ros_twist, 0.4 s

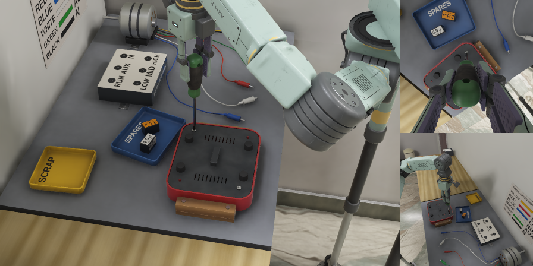R 597 -16 223, 0 0 -100, -83 -56 0, 31. Base. Camera 659 885 886, -6 -73 -68, -100 8 0

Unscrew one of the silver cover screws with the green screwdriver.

twist: {linear: {x: 0.003, y: -0.001, z: 0.000}, angular: {x: -0.01, y: 0.00, z: -2.02}}
gripper: {position: 0.000}
cmd_vel: {linear: {x: 0.000, y: 0.000}, angular: {z: 0.000}}
